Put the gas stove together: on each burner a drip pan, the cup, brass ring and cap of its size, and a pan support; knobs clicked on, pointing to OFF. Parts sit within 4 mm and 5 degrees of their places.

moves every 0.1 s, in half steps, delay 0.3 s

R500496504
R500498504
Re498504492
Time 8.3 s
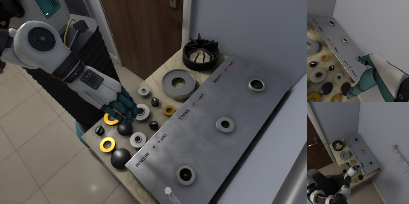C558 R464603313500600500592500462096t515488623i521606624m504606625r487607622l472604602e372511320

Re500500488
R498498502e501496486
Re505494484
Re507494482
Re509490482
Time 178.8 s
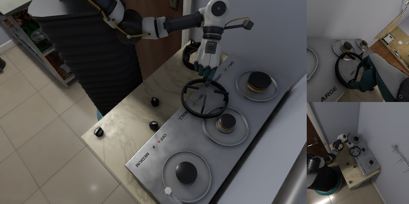C558 R537633355496599485473484405027t514517624i514575625m506545563r490542556l478542551e468604399

hold
hold
R498492502
R498488502
R498484502
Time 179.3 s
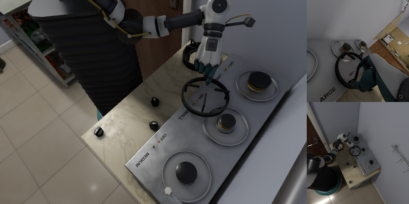C558 R537631355495599485473484405027t514517624i514575625m506545563r490542556l478542551e468604399

R498482502
R496476502
R496470502
R498462500
R500458496498498500500t502531492r499501500
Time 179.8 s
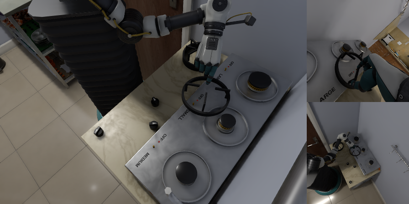C558 R537629355495599485473484405027t514517624i514575625m506545563r490542556l478542551e469603399

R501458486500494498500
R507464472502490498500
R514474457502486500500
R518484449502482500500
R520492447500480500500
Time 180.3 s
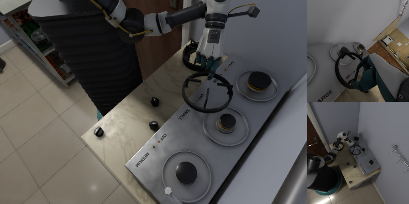C558 R538621353497599485476485404027t514517624i514575625m506545563r490543556l478542551e470602396

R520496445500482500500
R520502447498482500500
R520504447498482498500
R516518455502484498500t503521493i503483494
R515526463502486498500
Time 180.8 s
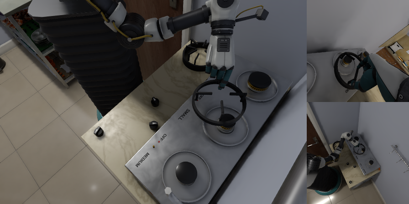C558 R543620339498599487491487401024t514519624i514572625m506545563r490543556l478542551e471599385

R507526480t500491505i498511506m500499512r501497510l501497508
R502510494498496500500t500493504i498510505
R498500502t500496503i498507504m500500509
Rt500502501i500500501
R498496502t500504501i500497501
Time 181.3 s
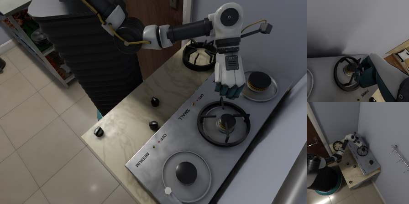C558 R547625329501599488502488401000t515538622i517555623m506543569r490541561l478539555e470599380

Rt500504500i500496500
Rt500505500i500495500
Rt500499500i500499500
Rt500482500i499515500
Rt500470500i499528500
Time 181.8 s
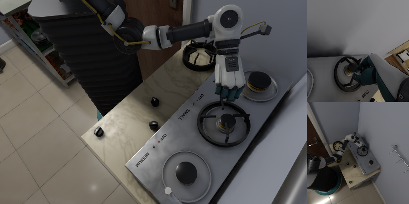C558 R548625329501599487503487401000t515539624i516557626m506544574r491540566l479539559e470599380

Rt500474500i499525500
Ri500515499
hold
hold
hold
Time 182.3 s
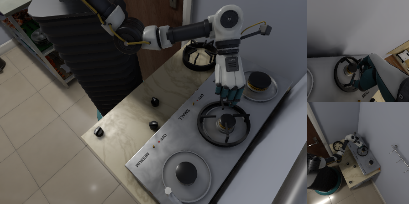C558 R548625329501599487503487401035t515513625i515582626m506544575r491540566l479539559e470599380

hold
R494502504496504500500
R490510506492510500500
R486524508488514500500
R486534508486514501500
R490538506490510500500
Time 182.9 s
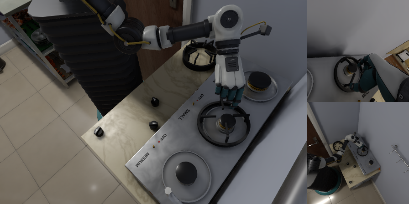C558 R547626329500599486501486401039t515509625i515584625m506544575r491540566l479539559e470599381

R494532502
R496524500
R498516502
R498508502
hold
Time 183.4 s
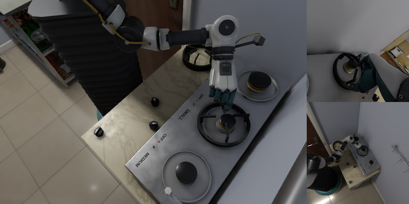C558 R545635330498598478493478403039t515509625i515584625m506544575r491540566l479539559e469601384

hold
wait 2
Rt500504499i500496500
R498494502t500506499i500494500
Rt500505500
Rt500504500i500495500
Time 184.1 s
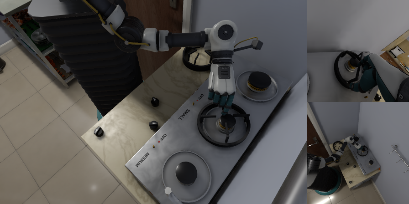C558 R545637330498598478493478403038t515510625i515584625m506544575r491540566l479539559e469601384

Rt500504500i500495500
Rt500499500i500495500
Rt500507499i500492499m500500499r500500499
Rt501519497i502482497m500500497r500500497l500501498
Rt502531493i503473493l501500497
Ri503472492m500500497r500500497l501501497
Rt502531492i503470491m500500497r500500497l501501497
Ri504470491m500500497
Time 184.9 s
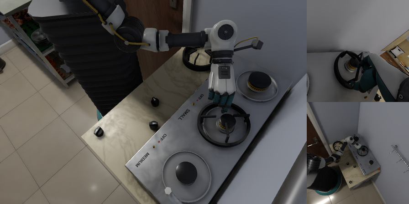C558 R545637330498598478493478403028t515517624i515575625m506544572r491540564l479539557e469601384

R498496502498500500500m500500497r499500497l500500498
hold
Rm500500497r500501497l500500498
hold
Rm500500497r500501498l500501498
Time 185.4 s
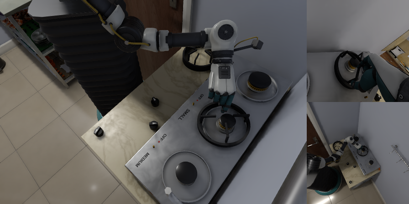C558 R545637330498598478493478403027t515517624i514575625m506544566r490541558l479540553e469601385

hold
R496494502
Rm500501498r500501499l500501499
R498492502
R498490502
R498486502r499502499
R500482500500498500500
R502480498500494500500
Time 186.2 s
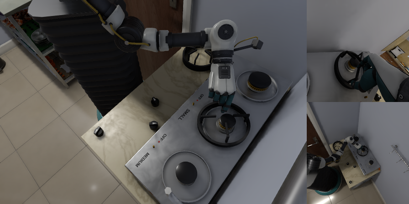C558 R545637330498598478493478403028t515517624i514575625m506545563r490542556l478542551e469601385

R504482496500490498500
R504486498500488498500
R504488498500490500500
R502490498500492500500
R502492498
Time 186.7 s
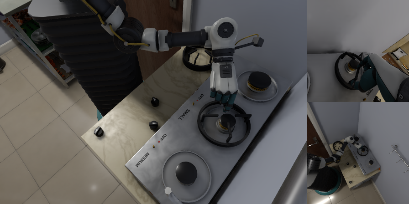C558 R546634329500598480499480402028t515517624i514575625m506545562r490543556l478542551e468601383

R500494500498498500500
hold
hold
hold
hold
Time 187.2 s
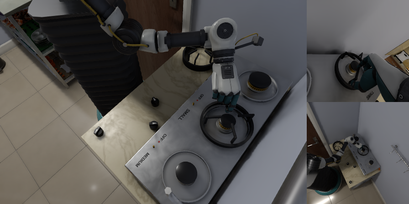C558 R547634328500598480503480402028t515517624i514575625m506545562r490543556l478542551e468601382

hold
hold
hold
hold
hold
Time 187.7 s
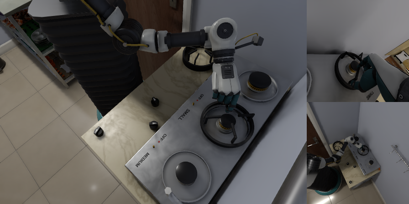C558 R547634328500598480503480402028t515517624i514575625m506545562r490543556l478542551e468601382

hold
hold
hold
hold
hold
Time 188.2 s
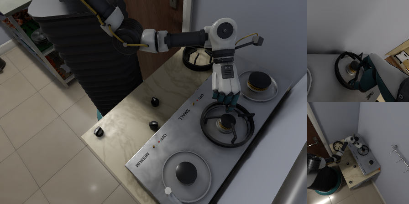C558 R547634328500598480503480402028t515517624i514575625m506545562r490543556l478542551e468601382

hold
hold
hold
hold
hold
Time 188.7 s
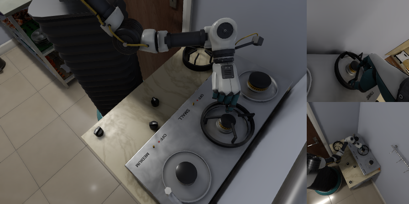C558 R547634328500598480503480402028t515517624i514575625m506545562r490543556l478542551e468601382

hold
Rt501531492
hold
hold
hold
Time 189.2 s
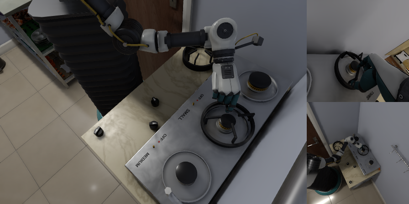C558 R547634328500598480503480402028t514517624i514575625m506545562r490543556l478542551e468601382

Rt504529493i505471492
Rt503527494i504474493
Rt503525494i503475494
R500494504t504524495i502476494
R500494504498502498500t503523495i502477494
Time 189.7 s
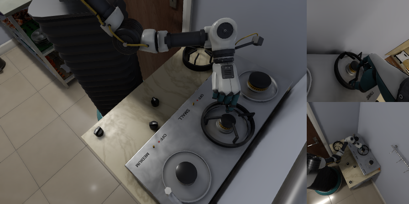C558 R547634328500598480503480402028t513517624i516575625m506545562r490543556l478542551e468601382

Ri502477495
R498496502t503522496i502478495
R498498502
R498498502t503521496
R496498502
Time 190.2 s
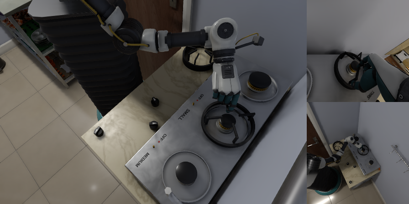C558 R547634328501598480502480402028t513517624i515576626m506545562r490543556l478542551e468601383

R496500502i502479495
R498500502
R498498502
hold
hold
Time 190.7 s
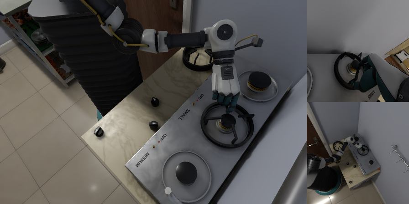C558 R547636328501598480502480402028t514517624i516576626m506545562r490543556l478542551e468601383

hold
hold
Rt504521496
R496492504
hold
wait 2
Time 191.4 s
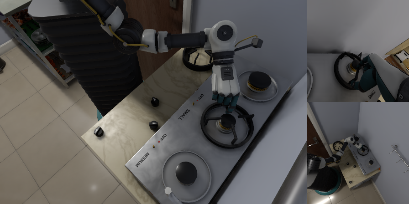C558 R547636328501598480502480402029t515517624i516576626m506545562r490543556l478542551e468601383

R498496502
R498500500
R498502500498498500500
R498504500
R496502502
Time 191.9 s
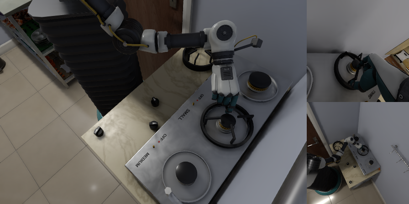C558 R547636329501598480502480402029t516516624i515576626m506545562r490543556l478542551e468601383

R496498502
Rt500521496
hold
hold
R498498502502500500500t501511498i501489498
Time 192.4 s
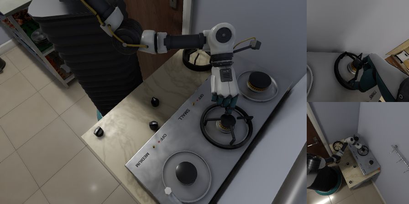C558 R547638328501598480503480402029t516516624i515576626m506545562r490543556l478542551e468601383

R498496502t501500500i500499500
R498496502500500500500t501498500i500502500
R498494502t501496500i500504500
Rt500493500i500508500m500499503r500499502l500499501
R498490502i500507500m500499507r501496504l501498505
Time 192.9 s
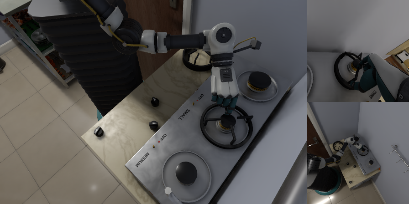C558 R547638328501598480503480402032t516514624i515577626m506545562r490543556l478542551e468601383

R498470502t499497500i500504500m500499508r500499505l500499504
R496450506500498500500m500500506r500499503l501498504
R493456526500486500500t500501500m500500505r500501504l501499504
R490476550500470500500t500501500r500500504l501499504
R487492577500454500500
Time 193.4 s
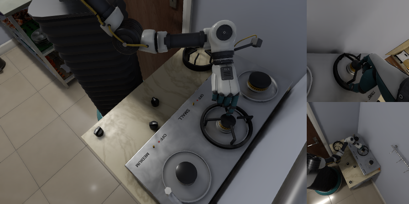C558 R547632329501598480503480402041t515508624i515584626m506543571r490541560l478540555e468601382

R485496591500444500500m500500501r500500502
R483502597502438500500l500500501
R483504595502436500500r500499501
R485506593502436502500r500499501
R487506589500438502500
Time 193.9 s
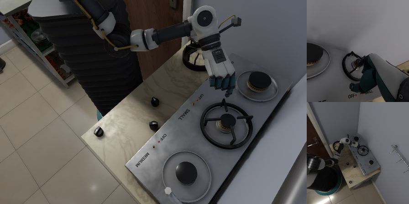C558 R544630347508598483542481411040t515509624i515584626m506543574r490541565l479539559e454610389

R487508587500436500500
R487510585502436500500
R489510580502436502500
R493510578502438502500
R495512576502438502500
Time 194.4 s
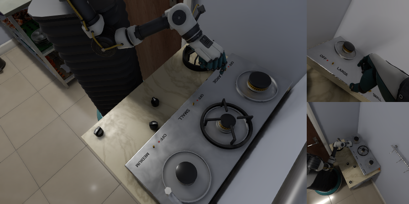C558 R541633370515598490584482448040t515509624i515584626m506543574r490540566l479539560e439616398

R495512574502436502500
R497514574500436504500
R499514572500438504500
R501514576500436502500
R501514576500438502500
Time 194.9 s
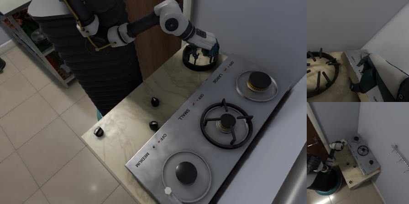C558 R540636390516599500599484501040t515509624i515584626m506543574r490540566l479539560e434617401

R500510568500450502500
R502508554502460502500
R501502532502478502500
R500500512500492502500
hold
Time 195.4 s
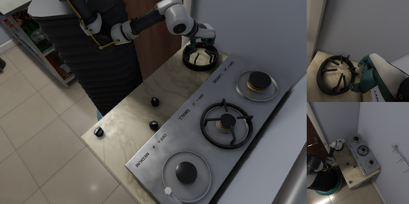C558 R540640408513599507587485547040t515509624i515584626m506543574r490540566l479539560e438616403

hold
hold
hold
R500498500
R500500500
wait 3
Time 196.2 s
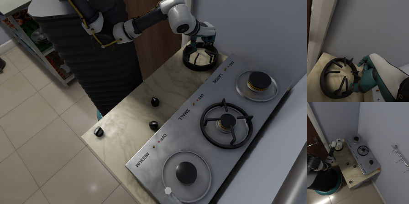C558 R540640409512599507585486550040t515509624i515584626m506543574r490540566l479539560e439616403

B499503495
B498512481
B497523463
B496530452
B496531450
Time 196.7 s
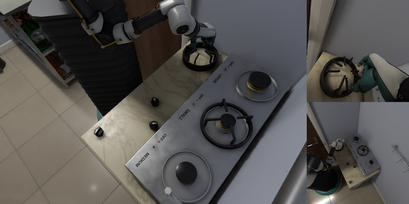C558 R539641407512599507587486548040t515509624i515584626m506543574r490540566l479539560e438616405

B496526459
B497516475
hold
hold
hold
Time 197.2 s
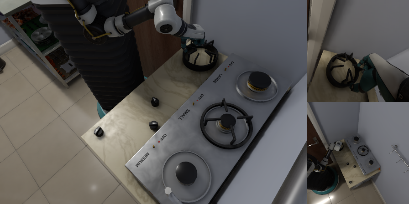C558 R529640406514599504593486534040t515509624i515584626m506543574r490540566l479539560e429616416

hold
hold
hold
R501502516500490500500
R503510522500478500500
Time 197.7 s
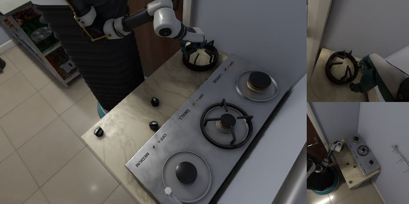C558 R530641403513599505593486534040t515509624i515584626m506543574r490540566l479539560e430616416

R505514528500470498500
R507514530500472498500
R505506520500482500500
R500500510
hold
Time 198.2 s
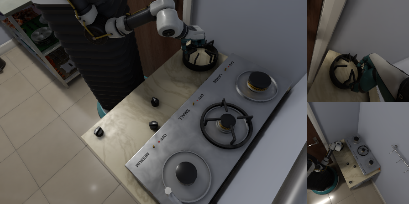C558 R531643409513599507585485550040t515509624i515584626m506543574r490540566l479539560e432615416

R498498502
hold
R500508500
R500526496
R498536494
R498534496
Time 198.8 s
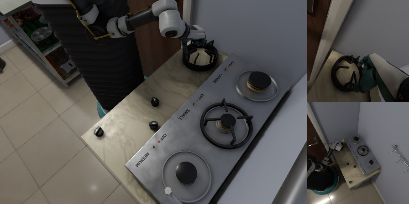C558 R531644410513599508584485553040t515509624i515584626m506543574r490540566l479539560e433615415

R500526502
R500516504
R500506504
hold
R500498502
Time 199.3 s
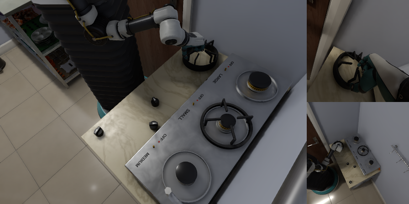C558 R531652409512599508584485553040t515509624i515584626m506543574r490540566l479539560e431615414

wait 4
Rt500505500i500496500
hold
Ri500495500
Rt500504500i500495500
Ri500495500
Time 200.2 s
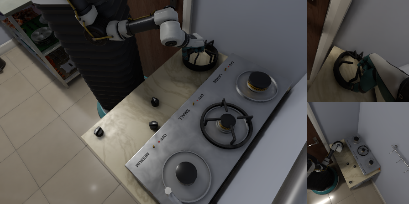C558 R531653409512599508584485553036t515511624i515582626m506543574r490540566l479539560e431615414

Rt500503500i500495500
Rt499500500i500498500
Rt501509499i501490498m500500499r500500499l500501499
Rt501519497i502481496m500500497r500500497l501500497
Rt502525495i503476494l501500497
Rm500500497r500500497l501501497
Rt502525495i502475494m500500497r500500497l501500497
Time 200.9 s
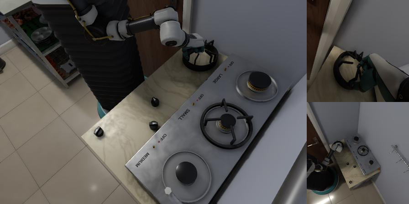C558 R531653409512599508584485553028t515516624i515575625m506543574r490540565l478539559e431615414

Rm500500497r500500497l500500498
Rt502525494i502476494m500500497r500500497l500500498
hold
Rm500500497r500501497l500501498
hold
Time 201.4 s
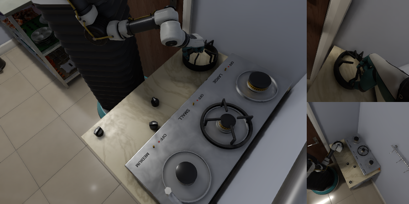C558 R531653409512599507584486553027t515517624i515574625m506544568r490540560l479539555e432615415

R500494502m500500497l500501498
Rm500501498r499501499
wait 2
R500490502m500501499r500502499l500501499
R498488502
R498482502
R498478502
